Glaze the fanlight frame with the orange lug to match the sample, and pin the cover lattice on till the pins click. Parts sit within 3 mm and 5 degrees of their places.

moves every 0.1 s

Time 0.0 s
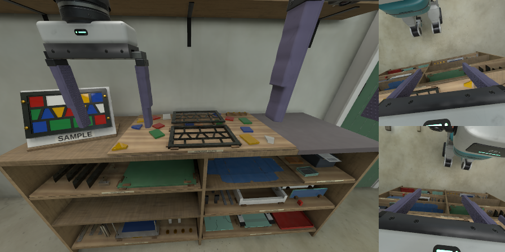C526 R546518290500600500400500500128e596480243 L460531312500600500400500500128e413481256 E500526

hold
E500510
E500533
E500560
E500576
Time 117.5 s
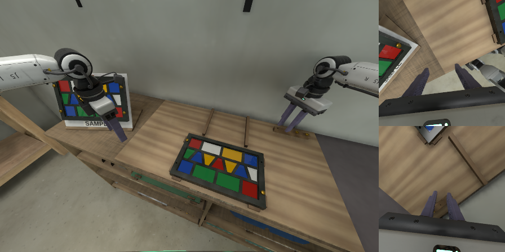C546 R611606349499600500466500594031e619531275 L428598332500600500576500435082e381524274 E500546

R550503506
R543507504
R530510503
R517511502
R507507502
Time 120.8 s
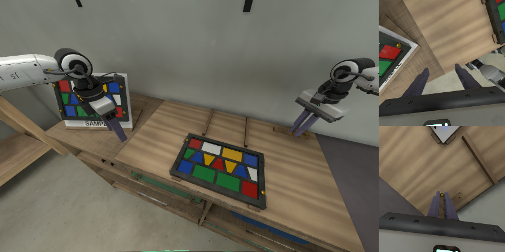C546 R610605337501600501466499594013e627529263 L428598332500600500576500435082e381524274 E500546

R452501467
R452501467
R452501467
R453501468e500495499
R457503471e497497505
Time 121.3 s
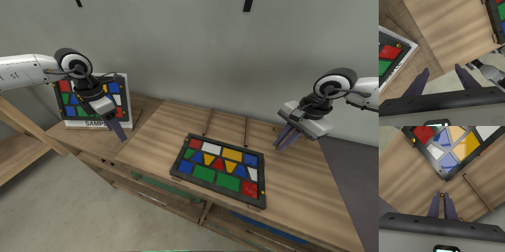C546 R585605319501600501466499594013e629529259 L428598332500600500576500435082e381524274 E500546

R462506476e496500508
R474510483e497500506
R486511490
R494507496
hold
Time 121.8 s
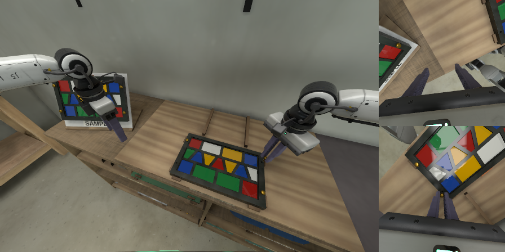C546 R573609311500600500466500594013e628529262 L428598332500600500576500435082e381524274 E500546

hold
R500500500
R499501500
R499503500
R498506500
R498507500
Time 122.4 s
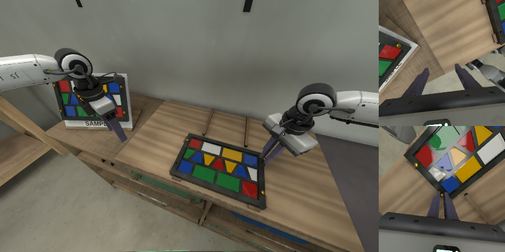C546 R572611311500600500466500594013e627530262 L428598332500600500576500435082e381524274 E500546

R499508500
R500509500
R501509500
R500510500
R500510500
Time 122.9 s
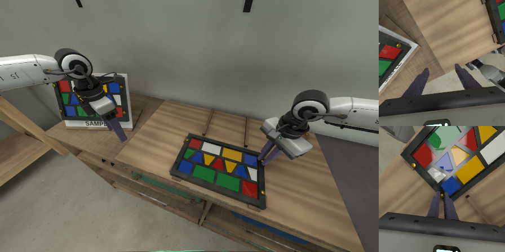C546 R572615311500600500466500594013e627531263 L428598332500600500576500435082e381524274 E500546

R500511500
R500513500
R501511500
hold
R500506500
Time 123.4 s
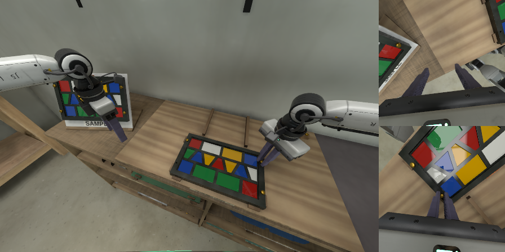C546 R572617311500600500466500594013e627532264 L428598332500600500576500435082e381524274 E500546

R500504500
R500503500
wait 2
R500502500
R500501500500500500512
hold
